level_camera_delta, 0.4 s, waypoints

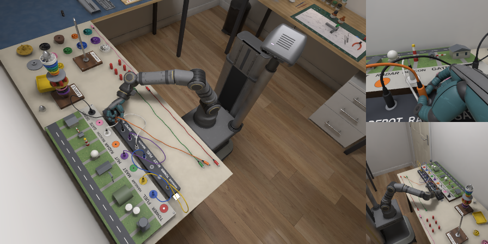R -194 953 583, 23 62 -75, -95 -2 -31, 1, tips 17 30 91, 15 50 93, 5 38 53. Base. Camera 987, 11 84 53, 99 -13 0

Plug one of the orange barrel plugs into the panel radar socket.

R500507500500500499499t501521486i505478484m500500500 B500500500
